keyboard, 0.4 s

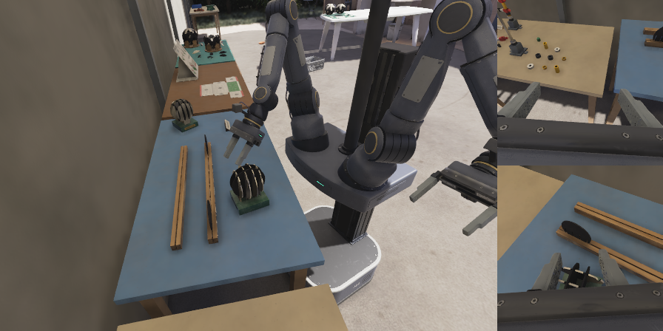R -86 479 666, -53 69 -49, -68 0 73, 51. L 395 448 373, -79 47 -38, -37 13 92, 110. Base. Camera 694, -4 61 79, 100 7 0

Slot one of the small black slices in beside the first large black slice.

R> a29 f24 s29 q22 z6
